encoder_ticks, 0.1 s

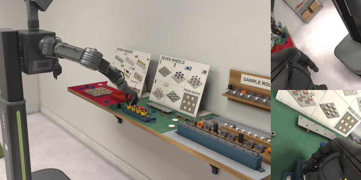R joints 78 81 -108 115 32 -56 90, 455 -408 45, 0 0 -100, 87 -50 0, 16, tips 12 23 105, 21 51 107, 5 52 106, -8 36 48, -18 35 43. L joints 93 94 -117 112 120 -65 -94, 312 357 78, 0 0 -100, 14 99 0, 18, tips 13 -18 104, 13 -61 106, 6 -37 62, -8 -34 55, -18 -33 50. Torso joints 723. Base. Camera -619 -1915 640, 57 78 -27, 81 -59 1
2930,2967,822,3356,2415,1408,3071,16,12,23,105,21,51,107,5,52,106,-8,36,48,-18,35,43,3105,3115,715,3327,3418,1308,976,18,13,-18,104,13,-61,106,6,-37,62,-8,-34,55,-18,-33,50,723,0,0,2048

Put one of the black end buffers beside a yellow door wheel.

2936,2972,827,3363,2425,1401,3062,19,12,21,104,21,52,106,5,54,105,-8,36,48,-18,35,43,3105,3115,716,3329,3415,1308,978,18,13,-18,105,12,-60,105,6,-37,62,-8,-34,54,-17,-33,50,723,0,0,2048
